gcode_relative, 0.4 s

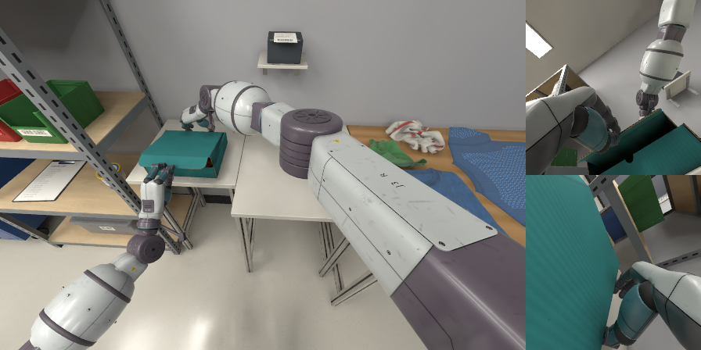R 971 288 58, 45 1 -89, 12 99 7, 77, tips 21 9 153, 29 107 155, 6 106 155. L 675 321 99, 100 -4 -8, -8 2 -100, 0, tips 20 -49 153, 30 -64 154, 6 -62 154. Base. Head 0 48. Camera 216 0 584, 67 0 -74, 0 -100 0

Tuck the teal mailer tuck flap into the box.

T1 G91 G1 X0.0 Y0.0 Z0.0 A0.0 B0.0 C0.0 S75.6
T1 M100 (thumb) 0.8 1.0 -0.1
T2 G91 G1 X13.0 Y-0.6 Z-1.3 A0.0 B-0.6 C0.0 S0.0
T2 M100 (thumb) 0.6 -2.6 -0.6
T2 M100 (index) 0.0 2.0 -0.4
T2 M100 (middle) 0.2 1.7 0.7
